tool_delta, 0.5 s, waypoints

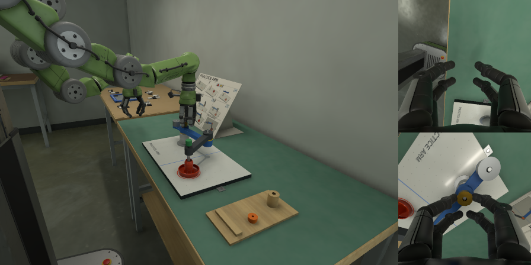R -42 344 949, -1 100 0, 19 0 98, 23, tips 18 -19 147, 18 20 147, -18 10 144, -18 -11 144. L -331 362 1135, -1 100 0, 81 1 58, 36, tips 18 26 146, 18 -26 146, -18 -26 147, -18 26 147. Base. Camera 461, 1 38 93, 100 -2 0

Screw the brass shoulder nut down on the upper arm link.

R506485501500500603501t500499500i500501500m500501500r500499500 L500500500500500500500t500499500i500500500m500500500r500500500 B500500500
